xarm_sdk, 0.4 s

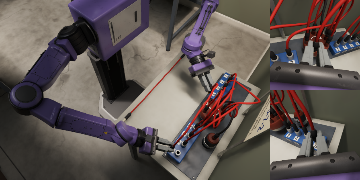R 610 -259 127, 75 50 -42, 56 -83 0, 14. L 583 61 158, 83 -35 -43, -39 -92 0, 14. Base. Camera 645 -455 867, -37 34 -86, 73 69 -4
right.set_servo_cartesian([610.4, -258.9, 127.5, -179.7, -64.9, 33.5])
right.set_gripper_position(127)
left.set_servo_cartesian([582.8, 60.6, 158.4, 179.6, -64.8, -22.6])
left.set_gripper_position(127)
base.move(0.0, 0.0, 0.0)

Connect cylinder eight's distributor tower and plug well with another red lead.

right.set_servo_cartesian([638.4, -242.7, 117.1, -180.4, -65.2, 33.5])
right.set_gripper_position(0)
left.set_servo_cartesian([614.0, 50.4, 149.2, 179.7, -64.8, -21.7])
left.set_gripper_position(0)
